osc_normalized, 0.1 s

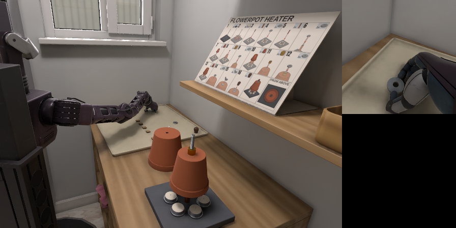R 726 -383 786, 42 27 -87, 56 -83 1, 19, tips 14 12 91, 15 52 92, 5 36 62, -8 33 55, -18 33 50. Base. Camera -659 -603 1319, 93 5 -37, 7 -100 5

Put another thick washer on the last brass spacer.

[0.000, 0.000, 0.000, 0.000, 0.000, 0.000, 0.92, 0.001, 0.019, -0.004, 0.007, -0.007, -0.008, 0.000, 0.000, 0.000, 0.000, 0.000, 0.000, 0.000, 0.000, 0.000, 0.000, 0.000, 0.000]
